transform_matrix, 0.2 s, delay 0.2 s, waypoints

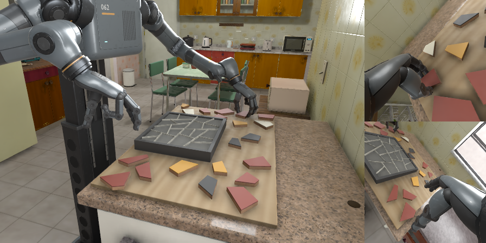R 397 -333 177, -1 -1 -100, 80 59 -1, 96, tips 17 -13 122, 29 106 123, 6 107 125, -13 40 67. L 519 352 29, 1 0 -100, -100 8 -1, 34, tips 17 -21 123, 26 -72 125, 6 -70 124, -13 -40 64. Base. Camera 846 -752 414, -47 80 -36, 86 51 2
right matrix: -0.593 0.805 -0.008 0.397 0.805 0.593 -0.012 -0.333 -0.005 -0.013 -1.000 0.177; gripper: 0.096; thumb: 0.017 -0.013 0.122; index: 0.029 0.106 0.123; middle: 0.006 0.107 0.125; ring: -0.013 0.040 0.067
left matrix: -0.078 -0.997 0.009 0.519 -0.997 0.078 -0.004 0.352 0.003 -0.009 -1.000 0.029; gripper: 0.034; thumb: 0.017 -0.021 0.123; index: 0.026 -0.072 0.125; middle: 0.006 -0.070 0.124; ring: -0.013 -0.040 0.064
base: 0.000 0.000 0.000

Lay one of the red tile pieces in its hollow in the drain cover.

right matrix: -0.586 0.811 -0.007 0.397 0.811 0.586 0.001 -0.333 0.005 -0.005 -1.000 0.177; index: 0.029 0.106 0.124; ring: -0.013 0.040 0.066
left matrix: -0.081 -0.997 0.010 0.519 -0.997 0.081 -0.005 0.342 0.004 -0.010 -1.000 0.065; gripper: 0.019; thumb: 0.018 -0.035 0.120; index: 0.025 -0.065 0.123; middle: 0.006 -0.065 0.123; ring: -0.013 -0.040 0.060
